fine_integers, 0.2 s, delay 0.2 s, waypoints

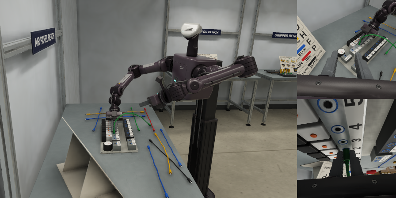R 564 -27 61, 20 67 -71, -96 28 0, 12. L 498 311 345, 44 -76 -47, -87 -50 1, 33. Base. Camera 947 1416 742, -37 -88 -30, -93 38 5
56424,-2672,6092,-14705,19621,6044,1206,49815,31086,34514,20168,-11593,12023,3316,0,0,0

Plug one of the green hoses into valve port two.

56424,-2672,6092,-14735,19716,6013,0,49735,31039,34608,20204,-11397,12058,3316,-11,31,-9
